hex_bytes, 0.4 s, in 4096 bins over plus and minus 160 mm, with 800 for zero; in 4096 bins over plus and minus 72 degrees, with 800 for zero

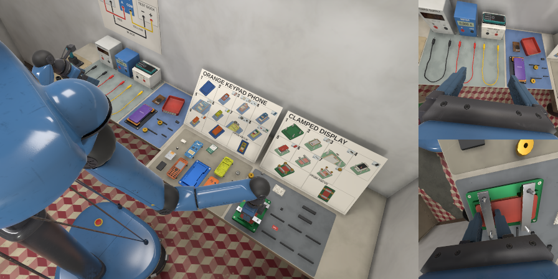R 243 1034 403, 4 100 -3, 55 0 84, 30. L -487 850 958, 41 77 50, 78 0 -63, 94. Base. Camera 1879, 6 80 60, 100 -8 0

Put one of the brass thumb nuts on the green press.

8C983F68E7F57FC721AD8800800800800800800000800800800
